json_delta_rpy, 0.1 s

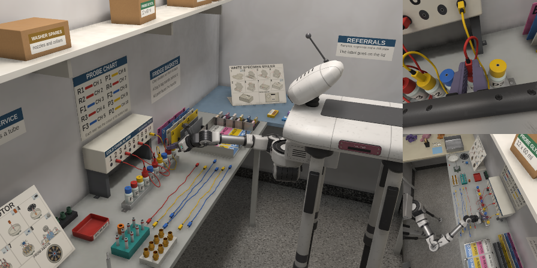R 885 -186 967, 91 -1 -42, -1 -100 1, 11. Base. Camera 18 1495 1934, 34 -84 -43, -93 -38 0

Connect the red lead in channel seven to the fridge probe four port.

{"arm": {"position": {"x": -0.1, "y": 0.0, "z": 1.0}, "grip": 0.24}}
